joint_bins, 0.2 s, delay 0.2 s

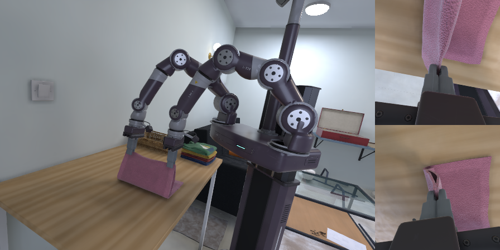R joints 12 46 12 94 16 22 22, 501 -262 137, 12 8 -99, -74 -66 -14, 5. L joints -46 37 27 87 -5 28 2, 354 -105 138, 3 3 -100, -75 -66 -4, 5. Torso joints 779. Base. Camera 638 566 463, -44 -88 -19, -90 42 14

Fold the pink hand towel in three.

141 113 167 115 191 122 53 14 116 136 130 121 118 126 149 12 128 128 128 128
